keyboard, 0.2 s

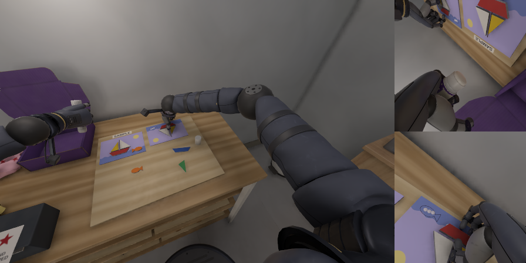R -158 516 563, -2 100 0, -36 0 93, 12, tips 18 27 107, 18 64 109, 6 44 68, -10 41 61, -22 40 55. L -466 359 445, -65 32 69, -76 -28 -59, 9, tips 15 -12 124, 19 -37 68, 5 -35 67, -9 -32 62, -28 -85 109. Base. Camera 534, 0 71 71, 100 0 0

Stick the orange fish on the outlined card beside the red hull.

R> a7 r10 s21 z13 thumb -1 -6 0 index -1 7 -1 middle 0 0 4 ring 0 0 2 little 0 -1 3 L> z3
